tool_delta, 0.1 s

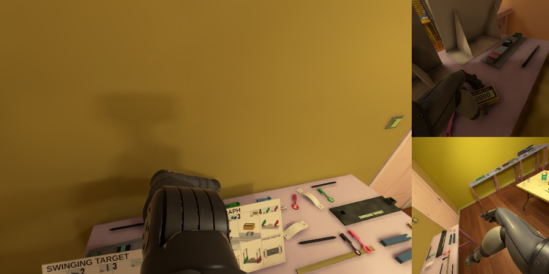R 511 220 -317, 22 51 83, 95 8 -31, 96, tips 15 -12 123, 21 106 124, 4 106 125, -13 107 122, -28 104 102. L -95 784 481, -45 88 14, 29 0 96, 41, tips 15 -19 124, 23 -74 125, 6 -75 125, -10 -40 66, -21 -39 60. Base. Head 77 32. Camera 807, 0 52 85, 100 0 0

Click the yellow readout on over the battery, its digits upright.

R500500500 L500500500500500500493t500498500i500505500m500505500r500500500l500500500 B500500500
